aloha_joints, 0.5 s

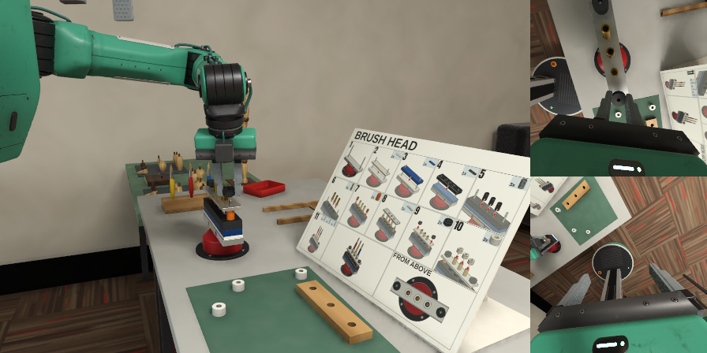R joints 98 38 -59 123 -63 115 -87, 396 -152 453, 0 0 -100, 0 -100 0, 110. L joints 81 45 -92 121 77 -98 168, 472 208 161, 0 22 -98, 100 1 0, 24. Torso joints 685. Base. Camera 574 -592 381, -4 97 -24, 100 4 -1
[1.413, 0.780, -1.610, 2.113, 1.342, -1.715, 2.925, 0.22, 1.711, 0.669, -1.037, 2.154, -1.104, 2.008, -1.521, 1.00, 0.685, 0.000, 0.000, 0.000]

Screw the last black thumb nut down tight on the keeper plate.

[1.395, 0.786, -1.619, 2.106, 1.319, -1.700, 2.916, 0.01, 1.711, 0.668, -1.037, 2.154, -1.104, 2.008, -1.521, 1.00, 0.685, 0.000, 0.000, 0.000]
